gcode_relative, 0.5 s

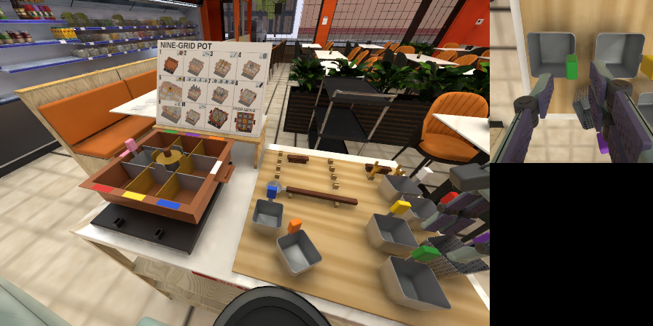R 471 -242 1075, 0 0 -100, 99 12 0, 36. Base. Camera 235 31 1343, 71 27 -65, 36 -93 0

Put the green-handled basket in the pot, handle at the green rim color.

G91 G1 X0.6 Y0.0 Z-40.9 A0.1 B-0.4 C0.0 S35.8
